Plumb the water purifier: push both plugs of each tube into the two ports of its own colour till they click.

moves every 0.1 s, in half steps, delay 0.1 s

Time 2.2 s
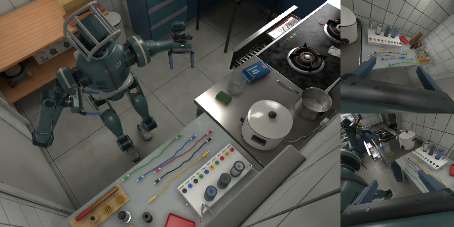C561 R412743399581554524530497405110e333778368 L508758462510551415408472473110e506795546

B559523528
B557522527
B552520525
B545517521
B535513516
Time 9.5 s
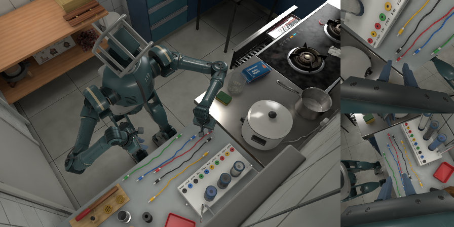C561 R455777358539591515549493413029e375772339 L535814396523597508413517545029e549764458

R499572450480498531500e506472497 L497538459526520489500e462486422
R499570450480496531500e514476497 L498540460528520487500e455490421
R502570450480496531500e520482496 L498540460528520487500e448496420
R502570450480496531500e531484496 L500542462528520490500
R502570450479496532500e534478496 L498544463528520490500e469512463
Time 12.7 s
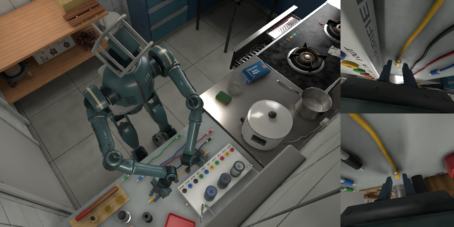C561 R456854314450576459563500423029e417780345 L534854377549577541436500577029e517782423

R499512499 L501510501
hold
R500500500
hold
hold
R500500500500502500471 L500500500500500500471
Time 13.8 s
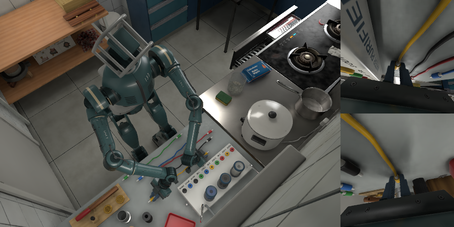C561 R456856313450576460563500422014e417781345 L534856378549577541436500577014e517783423

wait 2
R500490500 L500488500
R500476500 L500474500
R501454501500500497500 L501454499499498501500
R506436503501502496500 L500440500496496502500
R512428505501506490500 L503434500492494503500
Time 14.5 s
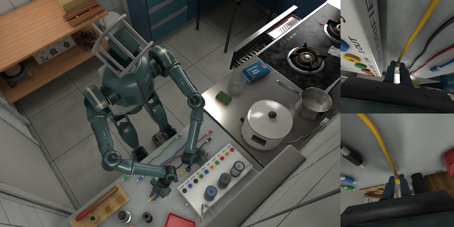C561 R456847314451578460562499422016e414776343 L534847377548578540435501576014e521777424

R520432510502510483500 L506438500485492505500
R528438514503514479500 L507446498478486507500
R535446518503516473500 L508454497472484510500
R538450521504516469500 L508460497471482511500
R539452522506518467500 L507462495469482510500
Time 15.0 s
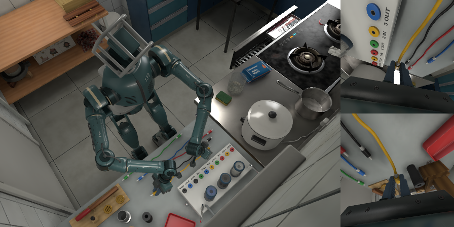C561 R465829319468589468549487414014e410768341 L536832377537589525425513564014e533767433

R541450521506518467500 L507462495469482510500
R541450521506518467500 L510460495469482510500
R541454521503518467500 L510460495469482510500
R543456521504518466500 L508460494469482510500
R545466528506516467500 L510460495468484511500
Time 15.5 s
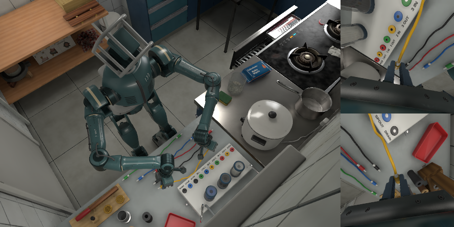C561 R476818323490596474530478407014e406764340 L538822376527596505415521548014e542762445

R547480532506516467500 L510462495468484511500
R548496536504518469500 L513468498469482510500
R551504539504518469500 L516476501469482510500
R554510544504516466500 L520488508469482510500
R556512546504516466500 L522500515469484510500
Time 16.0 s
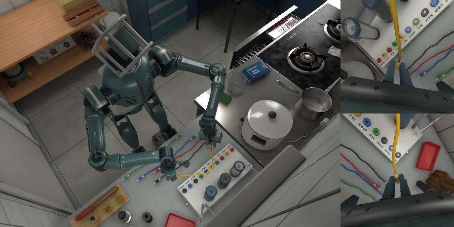C561 R491817335518596478505476403014e406767340 L543814376518596477406523524014e550761460

R554512544506518467500 L526508519469484510500
R553510543506518467500 L528512520469482510500
R551508541504516466500 L528514523469482510500
R550508540504516469500 L528512523469482510500
R553510543504518469500 L529512521469482510500
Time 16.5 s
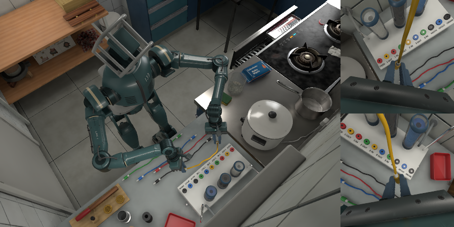C561 R505819346543587476482482403014e409774341 L551817382515587453402517502014e555768480

R554510544504518466500 L529514521469484510500
R553510543504518466500 L529512521469484510500
R550506540504516469500 L529510521469482510500
R551508539504518469500e526532516 L529512521469482510500
R551510536504516469500 L529516518471484508500
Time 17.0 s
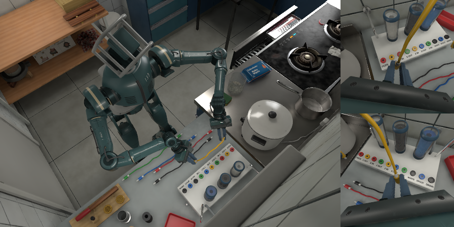C561 R520822357563572470463494407014e415783345 L559820388516572432402506482014e554773498

R548518527504514474500 L524520506476488508500
R545524513503510481500 L520526493483492506500
R540532498501506490500 L516534479490494502500
R536538490 L514540470
R533538487500500497500 L510538466
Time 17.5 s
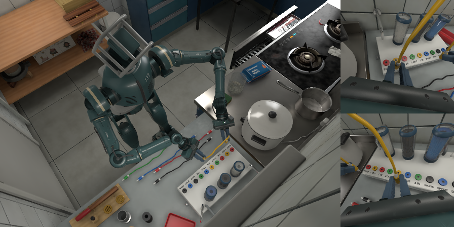C561 R531830358569564466456500410014e423791351 L564829383518564426403500476014e553779499

R531534487 L508534470500500500500
R521524489 L506524478
R513514495 L504514487
R504506498 L500506494
hold
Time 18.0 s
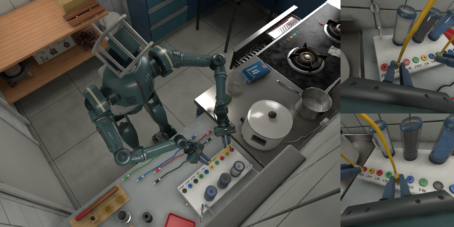C561 R535835356569564467457500410014e426794353 L565834379518564426403500476014e553782493

R500500500
hold
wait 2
R501500501499504499500
R501500501496510496500
R503500503494518492500e512508511
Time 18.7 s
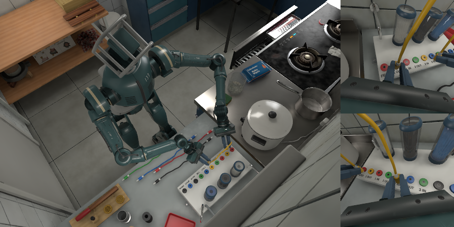C561 R536835356569562462452499412014e426795354 L565834379518564426403500476014e553782493

R503502506492522488500e523490510
R503504508488526486500e547440508
R503504506488530486500e564412515
R501502499489530485500e562430527
R500502500491528486500e550464534
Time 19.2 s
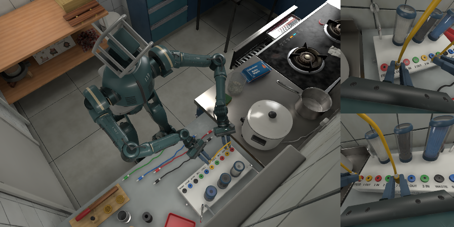C561 R537835357565549441433498425014e438782358 L565834379518564426403500476014e553782493

R500500503492520490500e537484531
R501500501495512493500
R500500500498506496500 L500500500
hold
hold
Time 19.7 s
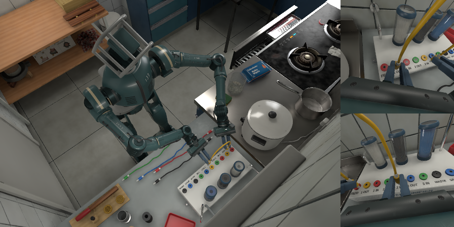C561 R537835358561542433426500433014e443780363 L565834379518564426403500476014e553782493

hold
hold
R503502497e509492505 L501500496
R507504493e510486507 L502502491
R512504487e510490509 L504504484e502498483
R515504484e510494509 L505506480500498500500e500500479
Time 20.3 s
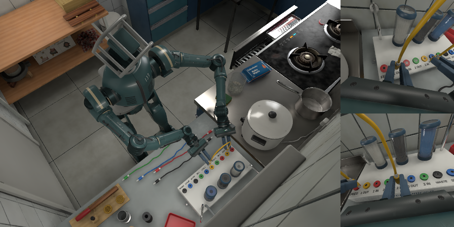C561 R538836356561542433426500433014e445779364 L565834377518564426403500476014e553782491

R516506485e509500511 L503508481e501506482
R515510487 L501514487e499508486
R510514492 L501516493
R503516497 L500518497
R500518500 L500520503501500501500
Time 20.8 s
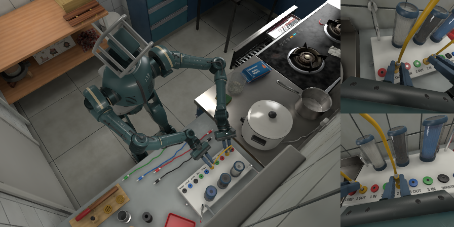C561 R541838353561542433426500433014e446780366 L566838374519564426403500475014e553784488

R500522500503500503500 L500520503503500500500
R500522500 L500520503504500501500
R499522501 L500520503
L499516504504500501500
hold
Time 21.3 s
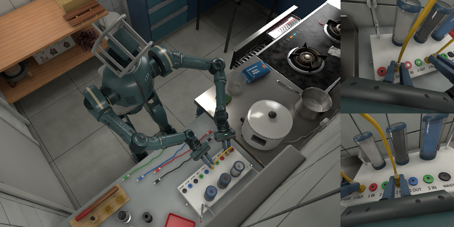C561 R541840353561541432426500433014e446782367 L566839374519564426403500475014e553785487

hold
R499522501506500505500 L502524504506500503500
R499530501 L500532506509500502500
R497536503505500507500 L500540506
R497542503506498508500 L500548508510498504500
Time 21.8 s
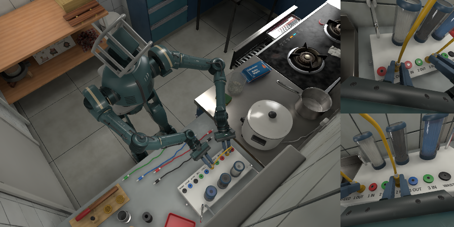C561 R541841353561541432426500433014e447783367 L566841374519565426403500475014e553786487

R496542502509498508500 L500548508513498504500
R496542502509500508500 L499554510
L501558511
R497544503510500509500 L501558511514500505500
L501560511
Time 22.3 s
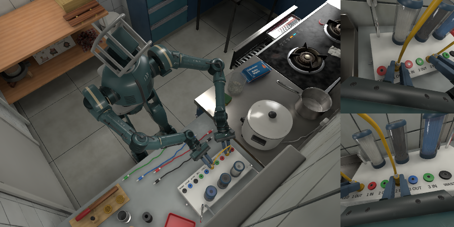C561 R541842353561541432426499433014e447783367 L566841374519565426403500475014e552786486

hold
hold
R500530500507500507500 L502538507510498504500
R501518499504500504500 L500518503506500503500
R503506497503500503500 L500502500501500501500
R503498497503500500500 L501490499499500501500e503488500
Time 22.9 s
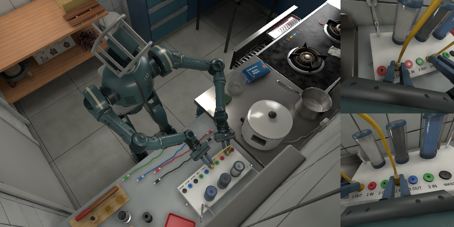C561 R541842353561541432426499433014e446783367 L566841374519565426403500475014e552786487

R503496497501500499500 L503488497
L503488497497500500500
hold
hold
R503498497499500499515 L501490499497500497515
